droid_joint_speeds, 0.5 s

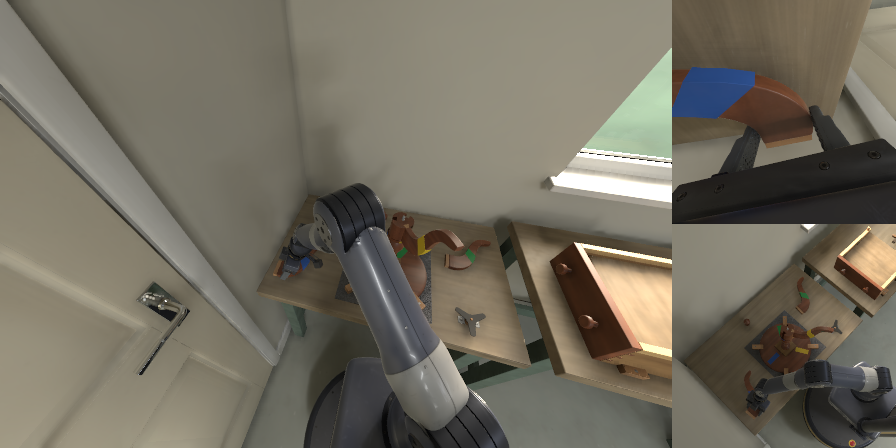R joints -47 61 76 40 34 94, 394 471 54, -8 43 -90, -98 -18 0, 61. Torso joints 461. Base. Camera 17 176 785, 65 17 -74, 26 -97 0

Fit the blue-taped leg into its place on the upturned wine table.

[0.30, -0.32, 0.02, 0.15, 0.34, -0.57, 0.53, 0.000, 0.000, 0.000, 0.000]
